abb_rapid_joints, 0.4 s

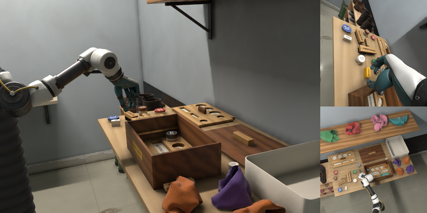R joints 19 37 99 49 -78 -32, 519 -391 148, 10 -14 -98, 82 58 0, 33, tips 15 23 124, 24 71 125, 7 71 125, -10 40 66, -21 39 60. Torso joints 378. Base. Camera 14 -1470 476, 50 82 -27, 85 -53 -6
MoveAbsJ [19.3,37.1,98.5,49.3,-78.1,-31.9], vmax, fine, tool0;
g_MoveTo 33.2;
Set_thumb [15.0,22.8,124.3];
Set_index [23.6,71.1,124.9];
Set_middle [6.5,70.9,125.1];
Set_ring [-9.5,40.3,65.9];
Set_little [-21.1,39.1,59.9];
Set_torso [378.3];
Set_base [0.0,0.0,0.0];

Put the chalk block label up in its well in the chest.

MoveAbsJ [29.0,20.1,95.1,41.3,-95.1,-41.7], vmax, fine, tool0;
g_MoveTo 33.4;
Set_thumb [14.2,23.1,124.3];
Set_middle [6.6,71.0,125.1];
Set_ring [-9.6,40.3,65.6];
Set_little [-20.9,39.1,60.0];
Set_base [-0.2,0.2,0.0];
